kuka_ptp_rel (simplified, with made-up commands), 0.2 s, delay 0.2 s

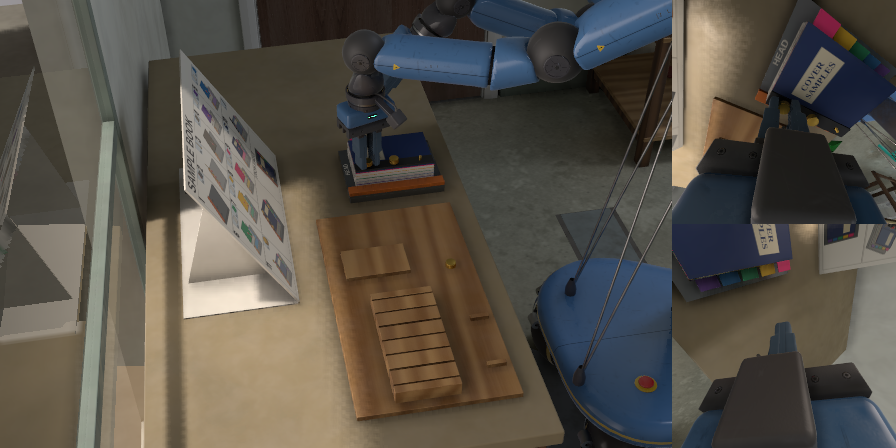R joints -5 7 110 0 -77 -86, 603 -168 109, 64 6 -76, 76 0 64, 0. L joints -19 50 43 0 -93 -53, 665 9 74, 0 0 -100, -95 -30 0, 17. Torso joints 658. Base. Camera 877 1413 1109, -8 -76 -64, -99 14 -5

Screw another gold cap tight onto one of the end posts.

L: PTP_REL {A1 -0.02, A2 0.52, A3 -1.02, A4 -0.02, A5 0.09, A6 -25.51}
L: GRIP(0.0)
